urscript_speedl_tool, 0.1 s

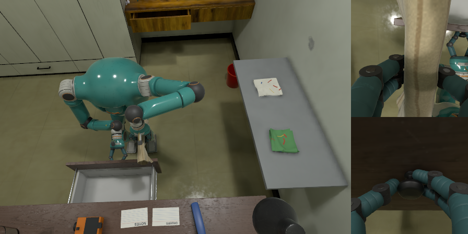R -413 1176 408, 7 37 -92, -100 1 -8, 21, tips 0 -21 144, 12 12 146, -12 22 146. L -198 888 425, -1 100 -1, -100 -1 -7, 14, tips 0 32 145, 12 2 146, -12 0 146. Base. Camera 1840, -4 85 53, 100 5 0

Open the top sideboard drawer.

speedl(in_tool([-0.007, -0.002, -0.028, 0.00, 0.00, 0.00]), a=5) # right
rq_move(244) # right
set_thumb([0.000, 0.000, 0.000]) # right
set_index([0.000, 0.000, 0.000]) # right
set_middle([0.000, 0.000, 0.000]) # right
speedl(in_tool([0.000, 0.000, 0.000, 0.00, 0.00, 0.00]), a=5) # left
rq_move(254) # left
set_thumb([0.000, 0.000, 0.000]) # left
set_index([0.000, 0.000, 0.000]) # left
set_middle([0.000, 0.000, 0.000]) # left
set_base([0.000, 0.000, 0.00])
